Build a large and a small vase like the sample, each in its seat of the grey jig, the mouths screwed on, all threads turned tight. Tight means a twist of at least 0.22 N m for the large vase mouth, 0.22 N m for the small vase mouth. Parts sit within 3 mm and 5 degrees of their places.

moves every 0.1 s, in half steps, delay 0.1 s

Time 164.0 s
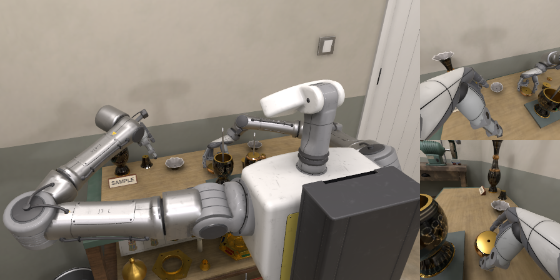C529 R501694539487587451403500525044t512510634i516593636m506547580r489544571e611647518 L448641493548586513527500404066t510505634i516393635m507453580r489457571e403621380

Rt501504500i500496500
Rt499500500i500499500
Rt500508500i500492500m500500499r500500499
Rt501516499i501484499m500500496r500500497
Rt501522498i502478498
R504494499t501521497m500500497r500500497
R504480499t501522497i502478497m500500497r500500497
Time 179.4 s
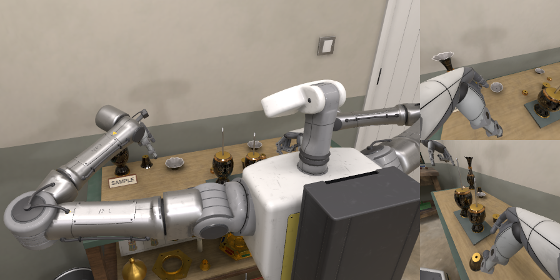C529 R576676518469586461421499561024t515521623i517576622m507547580r489544571e688614482 L448641493548587513527500404066t510505634i516393635m507453580r489457571e403621380

R500544484501490498500t500505499i500498500m500500499r500500499
R497522488t501502500i500501501m500500501r499500500
R498506494500498500500
Rr500500501
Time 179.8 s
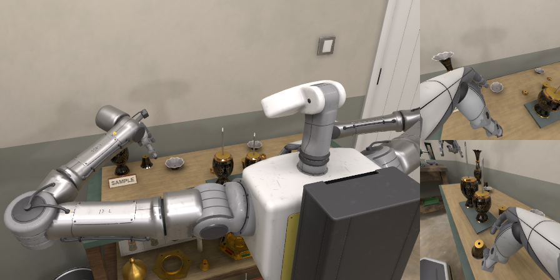C529 R577685516472587459417500556022t515523622i517576623m507547579r489544570e687616484 L448641494548587513527500404066t510505634i516393635m507453580r489457571e403622380

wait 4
R499498498
hold
hold
hold
R495516489
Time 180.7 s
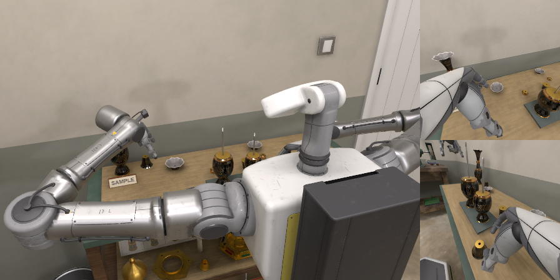C529 R576685516472587459417500556024t515522622i517579624m507547580r489544571e687616484 L448641493548587513527500404066t510505634i516393635m507453580r489457571e403622380

R489534482
R486544479
R488542478
R490532480
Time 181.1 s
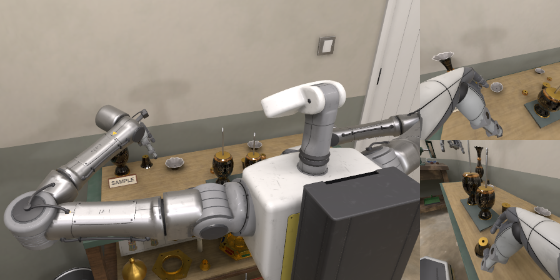C529 R574691513472587459417500556024t515522622i517579624m507547580r489544571e686621485 L448641493548587513527500404066t510505634i516393635m507453580r489457571e403622380

R494522485t500502500i500498500
R495512491t501505500i501495500
R499504496t501505500i501495500
Rt501505500i501495500
